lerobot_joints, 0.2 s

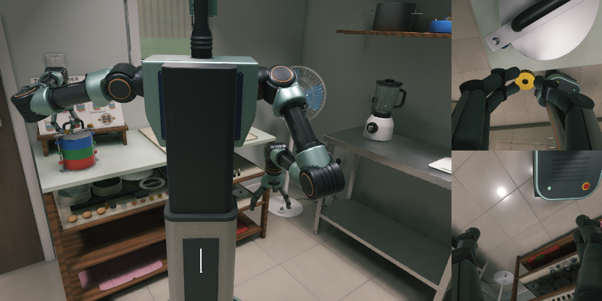R joints -50 17 139 11 -87 -77, 159 -265 795, 0 0 -100, 0 100 0, 126, tips 0 -75 146, 12 74 147, -12 74 147. L joints 11 74 85 72 -99 106, 424 607 1016, 1 0 -100, 36 -93 0, 17, tips 0 17 144, 12 -17 146, -12 -16 146. Torso joints 742. Base. Camera -895 -20 1465, 92 -5 -38, -4 -100 3
{"right_j1.pos": -50.2, "right_j2.pos": 17.5, "right_j3.pos": 138.7, "right_j4.pos": 11.2, "right_j5.pos": -87.3, "right_j6.pos": -76.9, "right_grip.pos": 100, "right_thumb_x.pos": 0.0, "right_thumb_y.pos": -74.9, "right_thumb_z.pos": 145.6, "right_index_x.pos": 11.5, "right_index_y.pos": 73.7, "right_index_z.pos": 146.7, "right_middle_x.pos": -11.5, "right_middle_y.pos": 73.7, "right_middle_z.pos": 146.7, "left_j1.pos": 11.1, "left_j2.pos": 73.6, "left_j3.pos": 84.6, "left_j4.pos": 72.5, "left_j5.pos": -99.3, "left_j6.pos": 105.7, "left_grip.pos": 13, "left_thumb_x.pos": 0.0, "left_thumb_y.pos": 17.2, "left_thumb_z.pos": 144.5, "left_index_x.pos": 11.5, "left_index_y.pos": -16.9, "left_index_z.pos": 145.8, "left_middle_x.pos": -11.5, "left_middle_y.pos": -16.3, "left_middle_z.pos": 145.9, "t1.pos": 742.1, "forward.pos": 0.0, "left.pos": 0.0, "turn_left.pos": 0.0}

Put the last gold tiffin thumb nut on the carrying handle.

{"right_j1.pos": -50.0, "right_j2.pos": 17.9, "right_j3.pos": 138.5, "right_j4.pos": 11.6, "right_j5.pos": -87.3, "right_j6.pos": -76.7, "right_grip.pos": 100, "right_thumb_x.pos": 0.0, "right_thumb_y.pos": -74.9, "right_thumb_z.pos": 145.6, "right_index_x.pos": 11.5, "right_index_y.pos": 73.6, "right_index_z.pos": 146.8, "right_middle_x.pos": -11.5, "right_middle_y.pos": 73.6, "right_middle_z.pos": 146.8, "left_j1.pos": 11.8, "left_j2.pos": 72.9, "left_j3.pos": 84.6, "left_j4.pos": 71.6, "left_j5.pos": -100.1, "left_j6.pos": 105.7, "left_grip.pos": 1, "left_thumb_x.pos": 0.0, "left_thumb_y.pos": 1.8, "left_thumb_z.pos": 138.2, "left_index_x.pos": 11.5, "left_index_y.pos": -4.7, "left_index_z.pos": 141.6, "left_middle_x.pos": -11.5, "left_middle_y.pos": -3.1, "left_middle_z.pos": 140.7, "t1.pos": 742.1, "forward.pos": -7.0, "left.pos": 7.3, "turn_left.pos": 1.0}
